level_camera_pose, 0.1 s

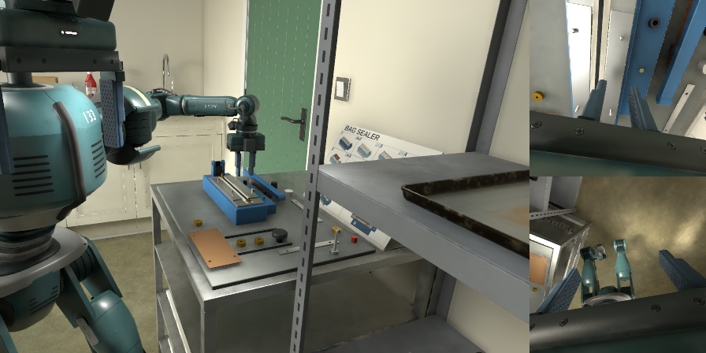R -195 97 358, 0 100 0, -45 0 -89, 110. L -45 354 1109, 0 100 1, 93 0 36, 32. Base. Camera 481, 2 31 95, 100 -5 0
R451524340500600500455500411110 L489588527500600501593500536032 B500500500

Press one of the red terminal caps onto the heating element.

L500590520500600501596500529032
